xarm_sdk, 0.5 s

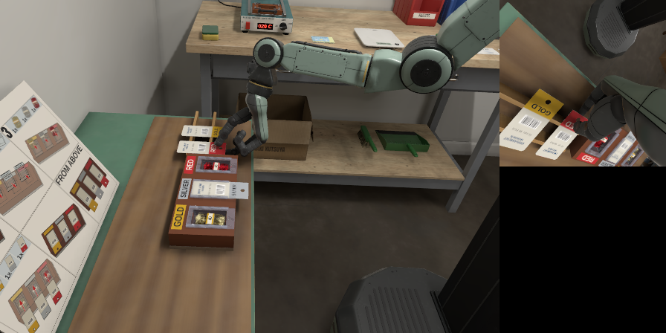R 706 -102 47, 76 26 -59, -64 16 -75, 5, tips 19 39 149, 21 74 150, 8 52 90, -13 48 80. Base. Camera 635 721 613, 0 -80 -61, -100 -4 5
arm.set_servo_cartesian([705.8, -101.6, 46.6, -128.1, 16.7, -83.6])
arm.set_gripper_position(38)
arm.move_thumb(19.5, 38.7, 148.6)
arm.move_index(21.2, 73.5, 150.1)
arm.move_middle(8.1, 52.3, 89.5)
arm.move_ring(-13.2, 48.5, 79.8)
base.move(0.0, 0.0, 0.0)

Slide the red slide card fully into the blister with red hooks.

arm.set_servo_cartesian([710.5, -101.7, 47.0, -128.1, 16.6, -83.7])
arm.move_thumb(19.6, 38.6, 148.6)
arm.move_index(21.1, 73.8, 150.1)
arm.move_middle(8.1, 52.2, 89.5)
arm.move_ring(-13.2, 48.6, 79.3)
base.move(-0.1, 0.0, 0.0)
